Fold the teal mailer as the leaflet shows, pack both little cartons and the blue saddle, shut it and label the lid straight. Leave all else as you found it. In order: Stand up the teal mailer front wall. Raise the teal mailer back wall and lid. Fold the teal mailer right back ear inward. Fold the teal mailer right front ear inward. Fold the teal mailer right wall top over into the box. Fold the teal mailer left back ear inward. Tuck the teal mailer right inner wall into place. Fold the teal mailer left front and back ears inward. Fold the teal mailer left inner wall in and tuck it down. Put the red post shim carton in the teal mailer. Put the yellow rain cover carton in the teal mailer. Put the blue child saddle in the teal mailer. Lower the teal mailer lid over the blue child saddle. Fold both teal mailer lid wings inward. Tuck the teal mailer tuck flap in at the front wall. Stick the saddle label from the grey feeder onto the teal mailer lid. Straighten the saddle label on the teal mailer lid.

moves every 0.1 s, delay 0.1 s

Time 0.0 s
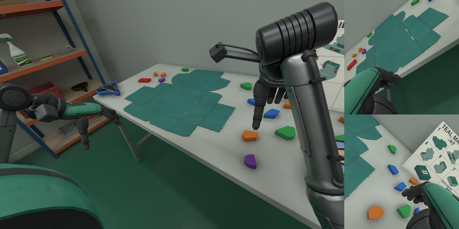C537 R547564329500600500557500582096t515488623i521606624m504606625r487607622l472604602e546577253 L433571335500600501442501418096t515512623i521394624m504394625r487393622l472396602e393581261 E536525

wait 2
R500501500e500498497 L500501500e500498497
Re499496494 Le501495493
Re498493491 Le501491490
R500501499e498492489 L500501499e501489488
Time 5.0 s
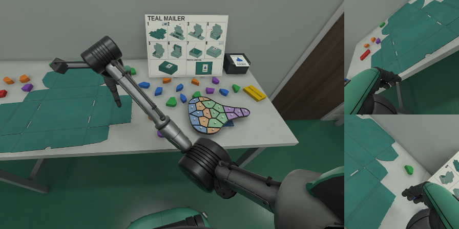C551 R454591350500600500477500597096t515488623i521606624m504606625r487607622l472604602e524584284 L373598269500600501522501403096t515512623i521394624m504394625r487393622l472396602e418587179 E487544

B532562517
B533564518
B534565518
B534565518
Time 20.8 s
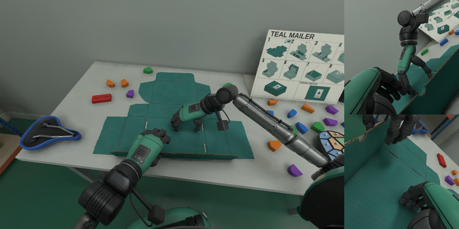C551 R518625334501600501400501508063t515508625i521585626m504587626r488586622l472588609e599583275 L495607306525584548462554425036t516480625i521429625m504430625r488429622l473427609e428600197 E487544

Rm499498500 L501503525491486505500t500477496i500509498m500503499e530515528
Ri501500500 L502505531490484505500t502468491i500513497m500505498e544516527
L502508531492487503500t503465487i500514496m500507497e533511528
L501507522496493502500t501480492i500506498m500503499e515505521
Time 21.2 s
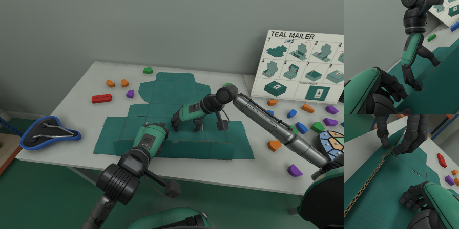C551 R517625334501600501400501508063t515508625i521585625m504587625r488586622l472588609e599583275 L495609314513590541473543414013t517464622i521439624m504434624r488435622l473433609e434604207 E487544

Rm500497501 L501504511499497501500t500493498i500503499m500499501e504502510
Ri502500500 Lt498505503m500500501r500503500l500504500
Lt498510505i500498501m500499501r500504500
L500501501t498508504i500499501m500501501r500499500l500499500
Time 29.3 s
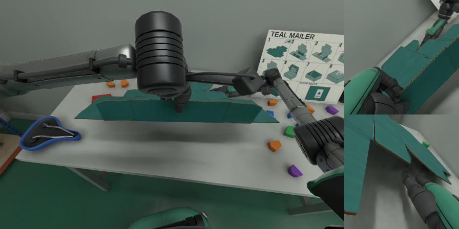C551 R568632375478596480413490548030t555604574i527643597m504653602r482645597l460623585e589573295 L507569314500600502480502402000t516456622i520443625m504445624r488448622l472446609e417539286 E487544

R486504504504500506500 L500513495502500500500
R492510499508499514500 L500529488504500500500
R495512497512500517500 L500542484505500500500
R495510500516500515500 L500548484506500500500e497520496
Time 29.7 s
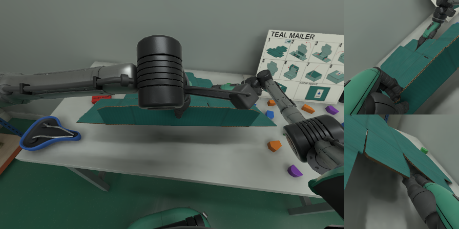C551 R561634377470594485414480547030t555604574i527644597m504653602r482645597l460623585e585574297 L507575312500600505480504402000t516456622i520443625m504445624r488448622l472446609e417541285 E487544

R497507505520501510500 L500553485506500500500e498521495
R499503510522502506500 L499554486507500500500e500523495
R501499512522502502500 L500553488507500500500t501470482r500501500e502524494
R502499511521503499500m500501499 L499551490506500500500t500474486i500521490m500507496e504524494
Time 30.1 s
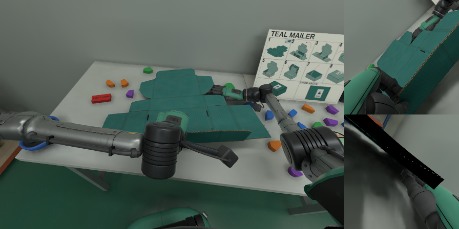C551 R558637380454588510420454539029t555604574i527644597m504653603r482645597l460623585e584580292 L507596306500599514480513403000t516456623i520443625m504446624r488449621l472446609e416550283 E487544

R502497509516502499500 L500536493506500500500t500488496i500509497m500503499e504516496
L500519495506500501500t501500500i501500500m500499500r500500499
Rm500501498 L500508496505500501500t501500500i501499500r500499500l500499500
L499507497505500500500t500498499i500501500m500501500r501500500l500499500
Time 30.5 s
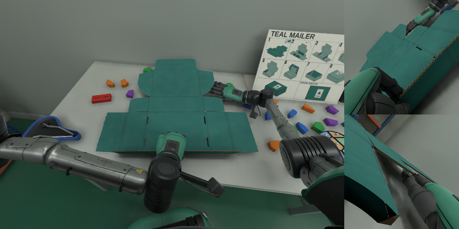C551 R559636384455584530421447530030t555604574i527644597m505654602r482645597l460623585e584583289 L507611303500597523480522405000t516458624i520442625m504445624r488449621l472446609e417558281 E487544

Rm500500499 L500504498t500499499i500500499m501500500r500499500l500499500
L500501499502500500500t500501499i500498500m500497500r500497500l500497500
Rm500499501 Lt499511500i500490500m500489500r500489500l500488500
Lt499516500i501488500m500487501r500491500
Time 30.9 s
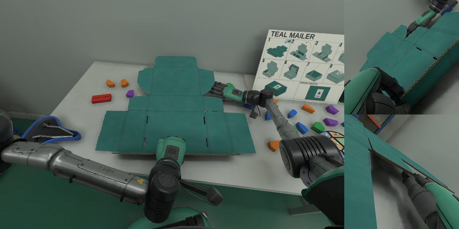C551 R559636384455584530421447530030t555604574i527644597m504653601r482645597l460623585e584583289 L507613303500596528480527406002t516459623i520441625m505444624r488447621l472444609e418559281 E487544

Rm500499501 Lt499513501i501493500m500492501r500491500
Lt500506501i501500500r500493500l501495500
Rm500500501 Lt500501501
Rm500500501
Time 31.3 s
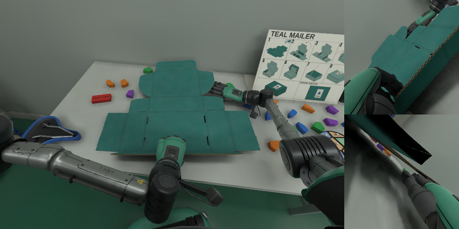C551 R559636384455584530421447530029t555604574i527644597m504652603r482645597l460623585e584583289 L507613303500596528480527406027t515474624i521431625m505432625r488435621l472433609e418559281 E487544

Rm500501499
Rm500502498
hold
Rm500501498 L500499499i500499500r499499500l500499500
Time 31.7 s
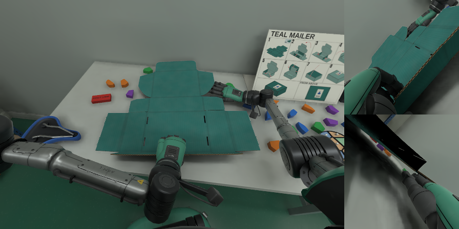C551 R559636384455584530421447530029t555604574i527644597m504653603r482645597l460623585e584583289 L507613303500596528480527406026t515474624i521433625m505432625r488433621l473431609e418559281 E487544

L500485496498500500500
Rm500501498 L500467491496500500500t500501500i500499500m499499500r500498500l500498500
Rm500501499 L500456491495500500500i500499500e498483505
Rm500500501 L500455496494500500500t500502500i500498500m500498500e498481506
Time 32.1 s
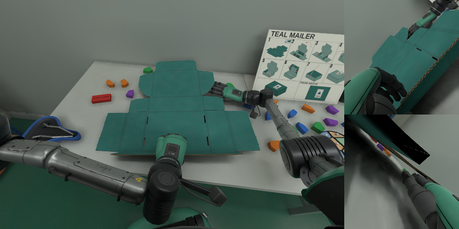C551 R559636384455584530421447530030t555604574i527644597m504654601r482645597l460623585e584583289 L507607301500597525480525405027t515474624i521432625m504432625r487431621l473430609e418558281 E487544

Rm500500501 L500468518491499500500t500503500i500497500m500497500r500498500l500497500e495484503
L500486541488499500500t500502500i500499500m500498500l500498500e494490500
L500505550488499500500t500505500i500496500m500496500r500496500l500496500e496497499
Rm500499501 L500520544490499499500t500502500i500498500m500499500r500498500l500499500e500504499
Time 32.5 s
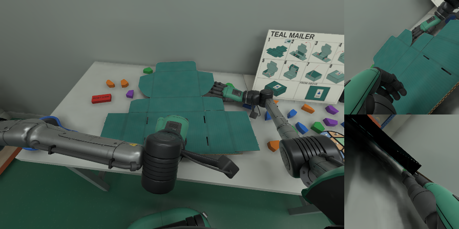C551 R559636384455584530421447530030t555604574i527644597m504654602r482645597l460623585e584583290 L507594307500599513481513403032t515477624i521430625m504429625r488429621l473427609e416551283 E487544

Rm500498501 L500537528494499499500t500505500i500495500m500496500r500495500l500496500e502513498
L500549511t500501500i500499500m500499500r500498500l500498500e502520495
Rm500502497 L500553501t500504500i500496500m500496500r500496500l500496500e503523493
Rm500502498 L500548498e503521493
